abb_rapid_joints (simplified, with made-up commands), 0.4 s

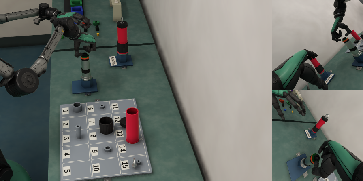R joints 36 17 -38 94 18 -77 27, 547 -58 164, 0 0 -100, 97 22 0, 17, tips 17 24 106, 17 69 108, 7 43 74, -10 40 66, -21 39 60. L joints 35 18 -7 52 104 -62 -92, 620 165 154, 39 -60 -70, -39 59 -71, 96, tips 15 12 123, 21 -106 124, 4 -106 125, -12 -107 122, -28 -104 102. Torso joints 342. Base. Camera -124 -1665 1184, 41 71 -58, 86 -50 0
T_ROB_R: MoveAbsJ [35.5,16.9,-38.2,94.1,17.7,-76.6,26.6], v10, fine, tool0;
T_ROB_R: g_MoveTo 17.0;
T_ROB_R: Set_thumb [17.0,24.5,106.1];
T_ROB_R: Set_index [16.9,69.5,108.1];
T_ROB_R: Set_middle [6.6,43.4,73.9];
T_ROB_R: Set_ring [-9.5,39.8,66.2];
T_ROB_R: Set_little [-20.9,39.3,59.7];
T_ROB_L: MoveAbsJ [34.7,18.3,-7.2,52.1,103.7,-62.0,-92.2], v10, fine, tool0;
T_ROB_L: g_MoveTo 96.0;
T_ROB_L: Set_thumb [15.1,12.0,123.1];
T_ROB_L: Set_index [21.1,-105.7,124.2];
T_ROB_L: Set_middle [4.0,-106.2,125.3];
T_ROB_L: Set_ring [-12.5,-106.9,121.5];
T_ROB_L: Set_little [-28.1,-104.4,102.2];
Set_torso [341.8];
Set_base [0.0,0.0,0.0];

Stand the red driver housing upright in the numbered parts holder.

T_ROB_R: MoveAbsJ [38.2,16.6,-36.9,96.6,19.3,-81.7,26.2], v100, fine, tool0;
T_ROB_R: g_MoveTo 17.3;
T_ROB_R: Set_thumb [16.9,23.8,106.7];
T_ROB_R: Set_index [16.7,69.7,108.2];
T_ROB_R: Set_middle [6.6,43.4,74.0];
T_ROB_R: Set_ring [-9.5,39.9,66.2];
T_ROB_R: Set_little [-21.2,39.7,59.3];
Set_base [0.0,0.1,0.0];
